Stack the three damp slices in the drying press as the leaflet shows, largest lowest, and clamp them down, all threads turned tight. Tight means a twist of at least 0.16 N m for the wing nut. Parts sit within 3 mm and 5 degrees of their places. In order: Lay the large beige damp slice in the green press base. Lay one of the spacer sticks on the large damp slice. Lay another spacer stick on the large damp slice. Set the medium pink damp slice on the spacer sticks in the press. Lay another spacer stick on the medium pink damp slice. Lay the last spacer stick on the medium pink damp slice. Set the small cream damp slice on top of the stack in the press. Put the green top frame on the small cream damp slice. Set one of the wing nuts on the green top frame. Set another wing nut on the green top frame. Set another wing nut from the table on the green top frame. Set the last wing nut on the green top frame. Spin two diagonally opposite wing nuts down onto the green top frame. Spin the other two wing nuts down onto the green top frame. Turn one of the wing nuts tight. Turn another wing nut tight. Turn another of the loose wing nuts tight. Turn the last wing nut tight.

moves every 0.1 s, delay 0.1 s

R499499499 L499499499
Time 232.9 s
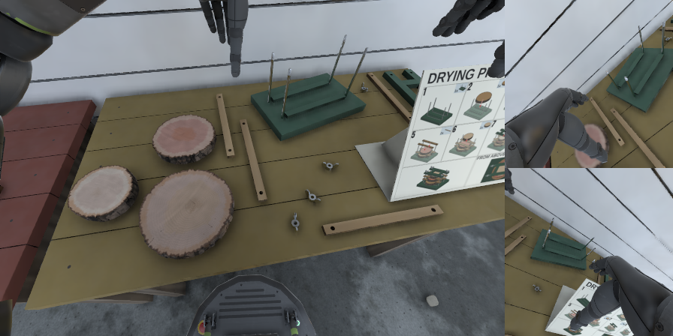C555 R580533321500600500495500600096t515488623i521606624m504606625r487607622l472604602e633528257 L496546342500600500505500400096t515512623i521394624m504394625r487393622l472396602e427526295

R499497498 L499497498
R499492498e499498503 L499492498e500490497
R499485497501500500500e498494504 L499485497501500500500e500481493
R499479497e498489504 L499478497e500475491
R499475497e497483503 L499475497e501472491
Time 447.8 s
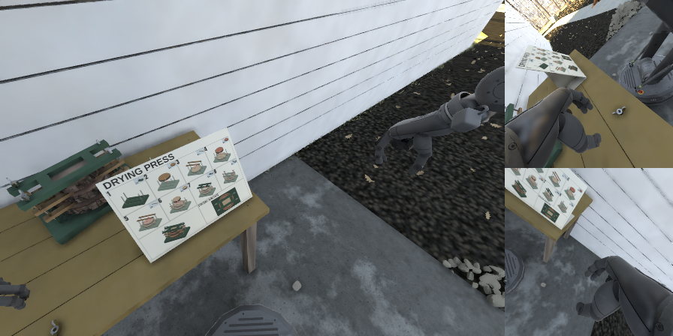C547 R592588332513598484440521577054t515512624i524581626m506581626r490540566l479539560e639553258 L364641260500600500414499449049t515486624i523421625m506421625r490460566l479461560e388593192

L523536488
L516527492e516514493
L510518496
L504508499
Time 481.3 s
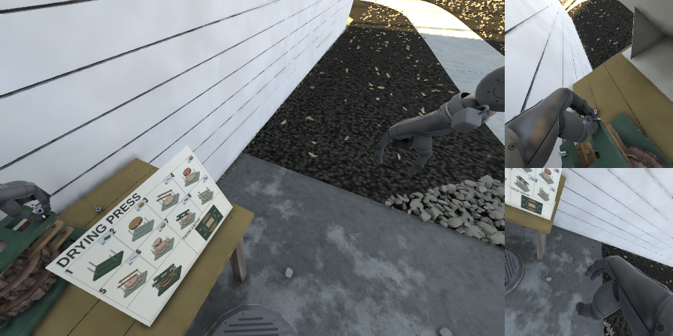C547 R592588332513598484440521577054t515512624i524581626m506581626r490540566l479539560e639553257 L357624315500600499457499410000t518463624i523449625m506450623r490457556l478458551e374586226

L495498502501525500500
Lt492491497i498510496
hold
hold
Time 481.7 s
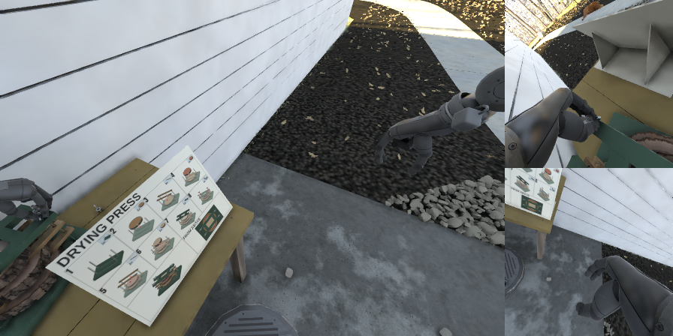C547 R592588332513598484440521577054t515512624i524581626m506581626r490540566l479539560e639553257 L357623315501600499426500433000t521463624i524449625m506450623r490457556l478458551e373583236

L496498503t494494498i498506498
Lt499499500i499501500
L497497503t500501500i499499500m500499500
Li499499500m500498500
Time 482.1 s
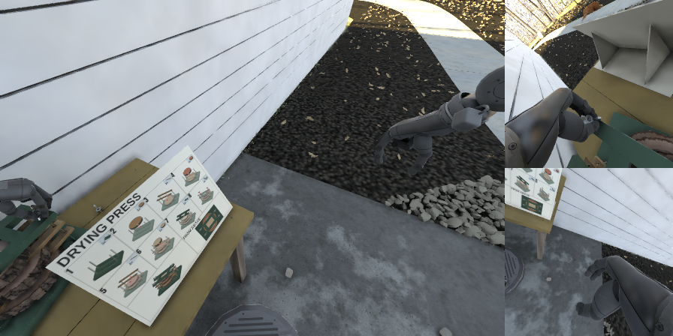C547 R592588332513598484440521577054t515512624i524581626m506581626r490540566l479539560e639553258 L357623315501600499426500433000t522463624i525448626m506450623r490457556l478458551e373583236

L498496502t498502500i500499499m500497500
L499494501t497503500i500498499m500497500
L499489501t494509500i500489500m500490501r500501502l500501502
L500484501t491517500i500484500m500484502r500501504l500501503
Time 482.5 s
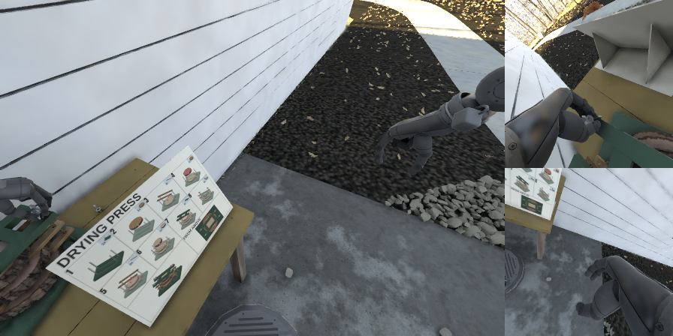C547 R592588332513598484440521577054t515512624i524581626m506581626r490540566l479539560e639553257 L357623315500600500426500433003t524465624i524446625m506447623r490457556l478458551e373583236

L500478501t490517499i500486500m500485502r500503505l501503504
L500476500t495508500i500492500r500501506l501501505
L501482500t499499500m501496500
Lt501495500r500499503l500500503
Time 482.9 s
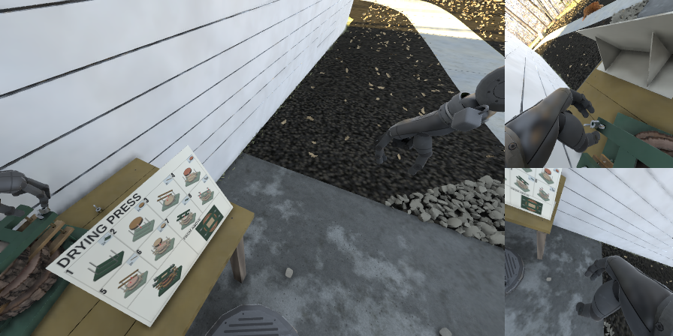C547 R592588332513598484440521577054t515512624i524581626m506581626r490540566l479539560e639553257 L356615315500600500426500433036t514482624i524430625m506431625r490460561l479461555e372580236

Lt501496500m500499500r500500502
Lr500500502l500500502
hold
Lr500500501
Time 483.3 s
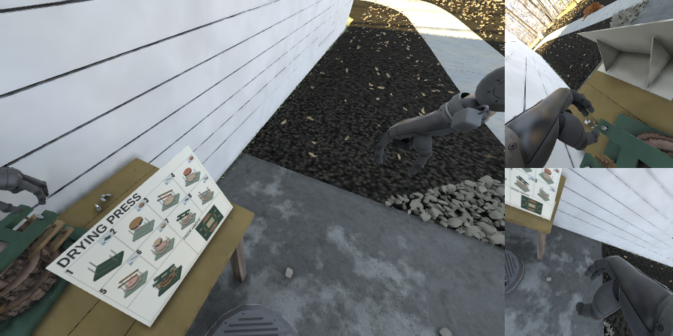C547 R592588332513598484440521577054t515512624i524581626m506581626r490540566l479539560e639553257 L357613315500600500426500433033t515477624i524430625m506429625r490460565l478461558e372579236

hold
hold
hold
hold
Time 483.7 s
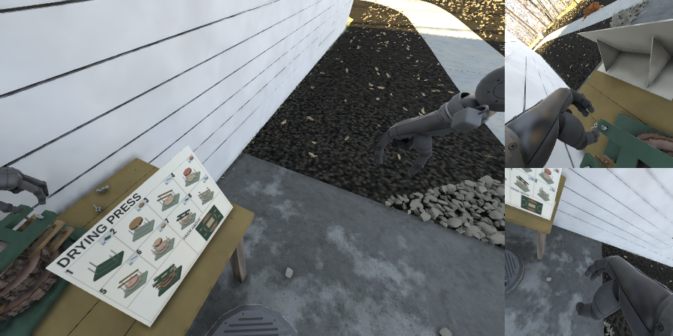C547 R592588332513598484440521577054t515512624i524581626m506581626r490540566l479539560e639553257 L357613315500600500426500433033t515477624i524430625m506429625r490460566l478460559e372579236

Lt502499501i500497500
Lt522491500i501484501m501491503r500500502l501501501
Lt544470489i502461496m500473504r499498525l500501511
Lt549450472i502443482m499439493r495463552l494485537
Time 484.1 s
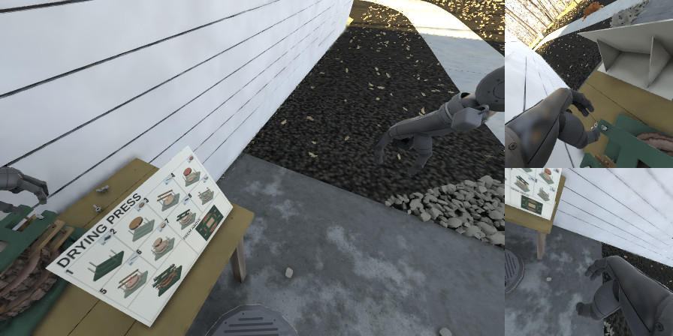C547 R592588332513598484440521577054t515512624i524581626m506581626r490540566l479539560e639553257 L357613315500600500426500433034t521476625i524425626m506428626r490460566l479461560e372579236

Lt529439458i501447474m498435482r492410539l484445541
Lt496444458i500469480m498454479r494404509l481423517
Lt486466474i500488489m499480485l483435491
Lt494487488i500498498l494468484
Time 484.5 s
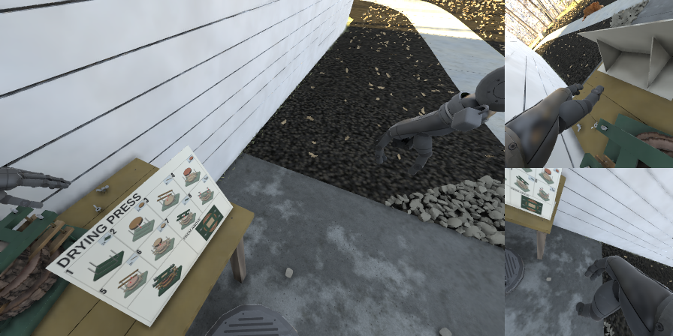C547 R592588332513598484440521577054t515512624i524581626m506581626r490540566l479539560e639553257 L357613315500600500426500433037t569412585i526362604m505358613r483382617l464413605e372579236

Lt497500501i501505505m500514510r500501500l499490492
Lt495510512i502512510m500564518r502543517l503512508
Lt485517518i503522516m501601487r506590499l511557512
Lt477520515i502518512m501586445r507591460l518580483
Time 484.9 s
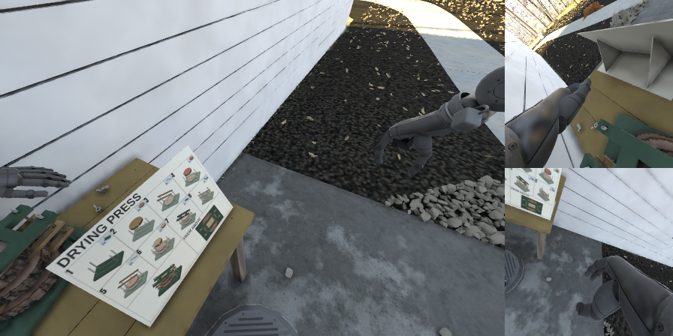C547 R592588332513598484440521577054t515512624i524581626m506581626r490540566l479539560e639553257 L357613315500600500426500433016t557401579i527366606m504374622r483373612l459383591e372579236

Lt480514508i501513507m501543443r504555439l515563456
Lt488508504i500510505r502515459l510525455
Lt497503501l503502478
Lt500502500m500499495r500499494l501499493
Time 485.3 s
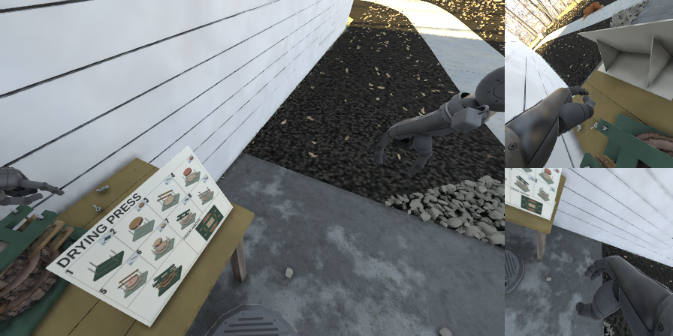C547 R592588332513598484440521577054t515512624i524581626m506581626r490540566l479539560e639553257 L357613315500600500426500433000t534420594i529386619m505460569r490463564l477464561e372579236

L502497499t500501499
L506491496i500501500
L510484493
L515477490
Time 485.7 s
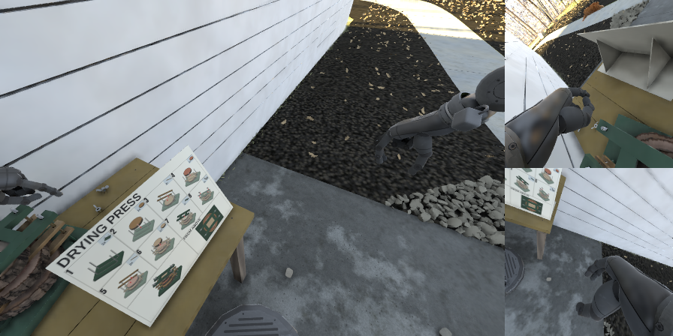C547 R592588332513598484440521577054t515512624i524581626m506581626r490540566l479539560e639553257 L357612315500600500426500433000t533422594i529390621m505459564r490462559l478463554e372579235

L518474489
L516477490
L512484493
L506492497
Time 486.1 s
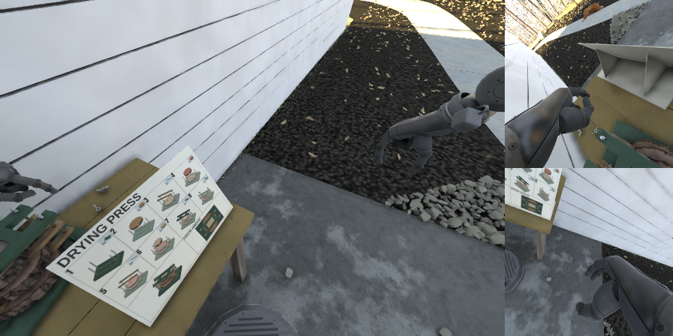C547 R592588332513598484440521577054t515512624i524581626m506581626r490540566l479539560e639553257 L363603311500600500426500433000t533422594i529390621m505459564r490462559l478463554e371577230

hold
hold
hold
hold
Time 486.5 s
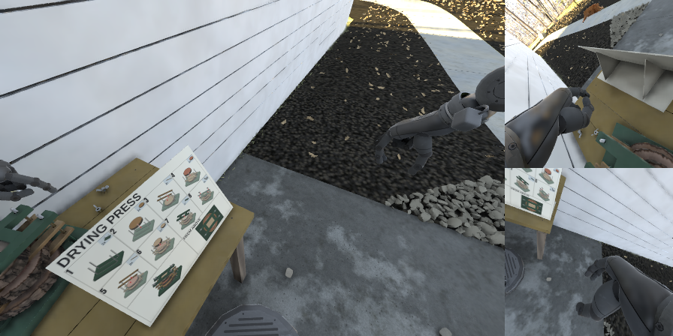C547 R592588332513598484440521577054t515512624i524581626m506581626r490540566l479539560e639553257 L365602310500600500426500433000t533422594i529390621m505459564r490462559l478463554e371577229

B500502500
B499512500
B498526499
B498539499
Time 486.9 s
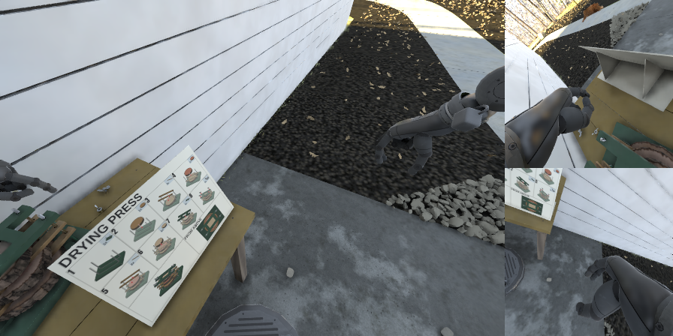C547 R592589332512598483440521577054t515512624i524581626m506581626r490540566l479539560e638553257 L364601310499600500426499433000t533422594i529390621m505459564r490462559l478463554e370577229

B497546499
B497547500
B497541499
B498529499
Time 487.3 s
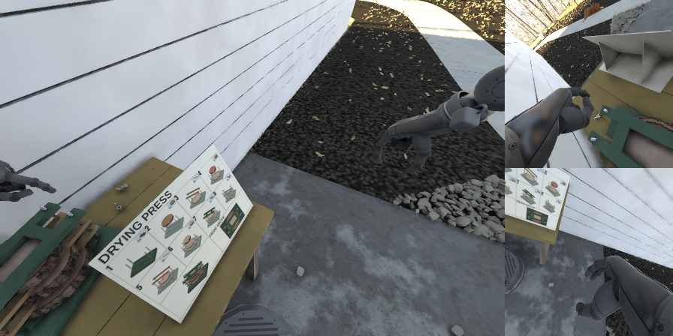C547 R592587332514598484440521577054t515512624i524581626m506581626r490540566l479539560e643553258 L365602310501600500426500433000t533422594i529390621m505459564r490462559l478463554e375577230

B499514499
hold
hold
hold
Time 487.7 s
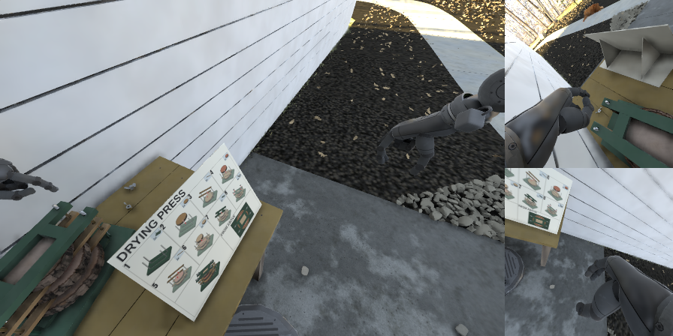C547 R594588332513598484440521577054t515512624i524581626m506581626r490540566l479539560e640553257 L366601311500600500426500433000t533422594i529390621m505459564r490462559l478463554e372577230

hold
hold
hold
hold
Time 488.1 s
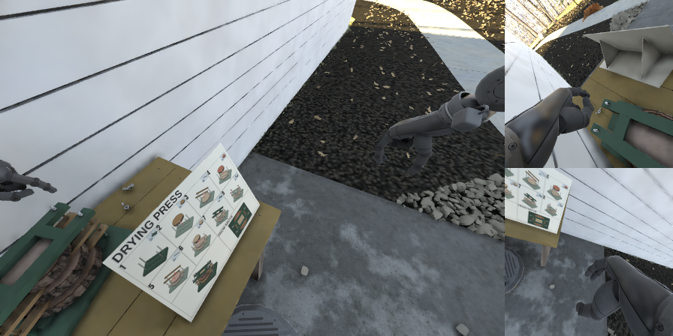C547 R592588332513598484440521577054t515512624i524581626m506581626r490540566l479539560e640553257 L365602310500600500426500433000t533422594i529390621m505459564r490462559l478463554e371577230

hold
hold
L503503504500496500500
L505509510499491501500
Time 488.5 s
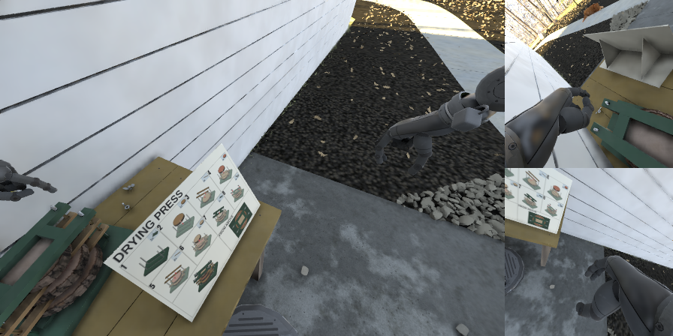C547 R592588332513598484440521577054t515512624i524581626m506581626r490540566l479539560e639553257 L365602310500600500426500433000t533422594i529390621m505459564r490462559l478463554e371577230

L508517518498482501500
L511523525497476502500
L514529531497470502500
L516532534497466502500
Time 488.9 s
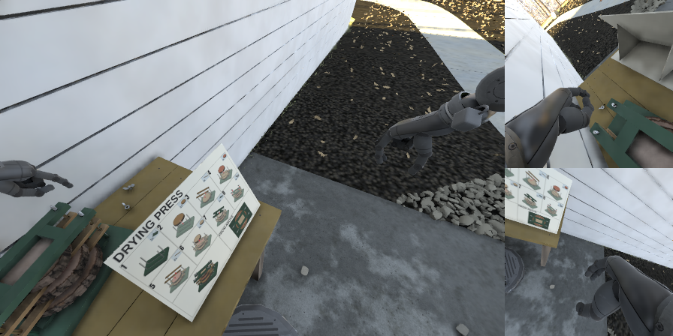C547 R592588332513598484440521577054t515512624i524581626m506581626r490540566l479539560e639553257 L368609318499600496446496416000t533422594i529390621m505459564r490462559l478463554e372579230

L517534536497464502500
L516534536497465501500
L516534536496465501500
L515534536496464500500
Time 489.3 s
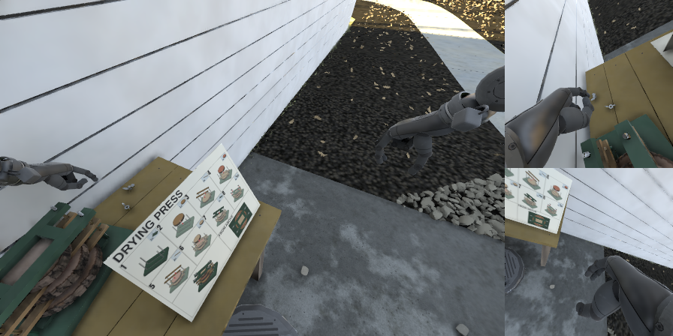C547 R592588332513598484440521577054t515512624i524581626m506581626r490540566l479539560e639553257 L374623332500599490491490401000t533422594i529390621m505459564r490462559l478463554e374584235

L515533536496464500500
L515534536497464500500
L516534536496464499500
L515534535496465499500
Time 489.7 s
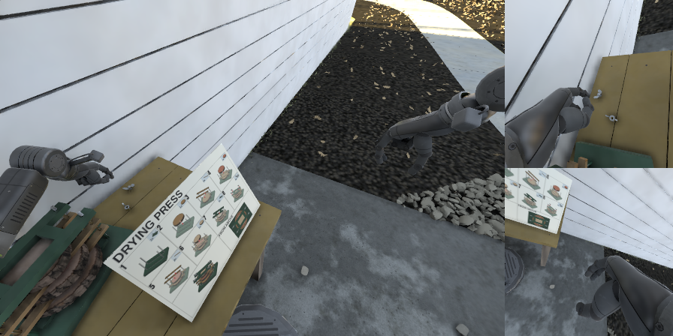C547 R592588332513598484440521577054t515512624i524581626m506581626r490540566l479539560e639553257 L379637345507599485538484409000t533422594i529390621m505459564r490462559l478463554e383595250

L513532531497467498500
L510530525497471499500
L507523516498478499500
L505515509499485500500
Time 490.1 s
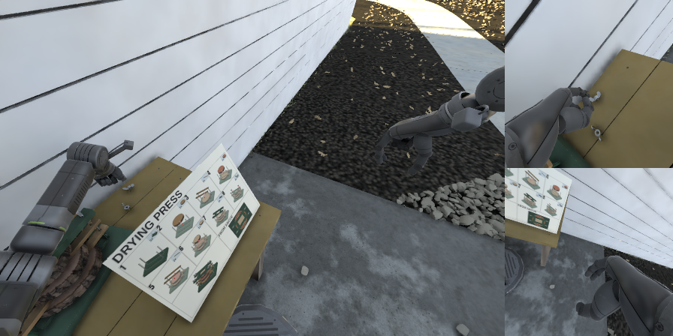C547 R592588332513598483440521577054t515512624i524581626m506581626r490540566l479539560e639553257 L384649357516598485572478434000t533422594i529390621m505459564r490462559l478463554e396601267

L502507503500492500500
L500502500500497500500
hold
hold
